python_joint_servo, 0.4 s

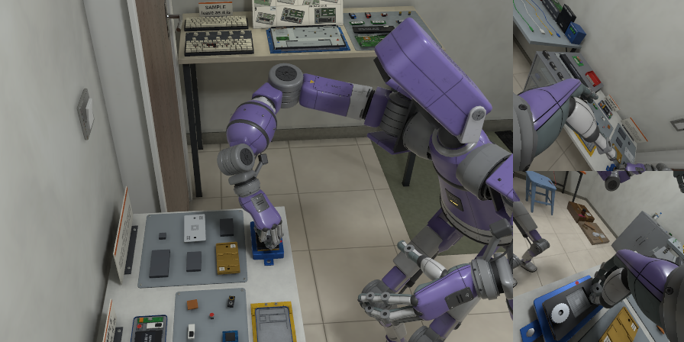R joints 138 52 -112 92 -47 63 111, 510 -174 49, -1 -2 -100, -9 100 -1, 15, tips 16 31 124, 24 61 125, 6 61 125, -11 43 56. L joints 91 50 -2 105 84 -88 88, 547 232 342, 18 -93 -31, -91 -28 31, 96, tips 15 12 123, 21 -106 124, 4 -106 125, -13 -107 122. Torso joints 315. Base. Camera 1032 613 1029, -41 -66 -63, -85 53 -1
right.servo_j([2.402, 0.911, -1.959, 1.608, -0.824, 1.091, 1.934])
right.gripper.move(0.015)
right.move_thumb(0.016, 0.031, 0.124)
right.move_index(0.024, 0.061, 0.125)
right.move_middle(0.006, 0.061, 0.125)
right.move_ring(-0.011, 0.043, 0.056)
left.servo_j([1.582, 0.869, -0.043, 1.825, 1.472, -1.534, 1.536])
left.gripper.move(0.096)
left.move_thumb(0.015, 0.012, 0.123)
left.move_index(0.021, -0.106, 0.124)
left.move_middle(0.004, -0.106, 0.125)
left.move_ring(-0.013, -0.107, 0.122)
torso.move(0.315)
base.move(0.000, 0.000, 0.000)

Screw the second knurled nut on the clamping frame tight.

right.servo_j([2.570, 1.015, -2.133, 1.840, -1.020, 0.764, 2.469])
right.gripper.move(0.000)
right.move_thumb(0.018, 0.052, 0.117)
right.move_index(0.022, 0.051, 0.122)
right.move_middle(0.006, 0.052, 0.121)
left.servo_j([1.598, 0.870, -0.047, 1.822, 1.473, -1.541, 1.541])
torso.move(0.312)
